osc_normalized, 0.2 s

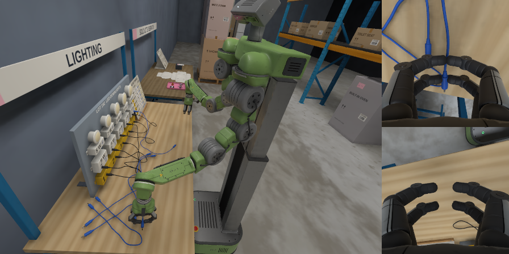R 272 -484 919, 0 0 -100, 18 98 0, 22, tips 18 -19 131, 18 19 131, -18 19 131, -18 -20 131. L 458 394 820, 7 1 -100, -98 -17 -7, 0, tips 18 8 131, 18 -5 131, -18 -12 129, -18 11 129. Base. Camera 321 857 1636, -6 -84 -54, -100 1 10

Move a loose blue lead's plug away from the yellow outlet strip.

[0.001, 0.002, 0.001, 0.000, 0.000, 0.000, 0.65, 0.000, 0.000, 0.000, 0.000, 0.000, 0.000, 0.000, 0.000, 0.000, 0.000, 0.000, 0.000, -0.051, 0.227, 0.063, -0.009, 0.050, 0.001, 1.00, 0.000, 0.000, 0.000, 0.000, 0.000, 0.000, 0.000, 0.000, 0.000, 0.000, 0.000, 0.000, 0.000, 0.000, 0.000]
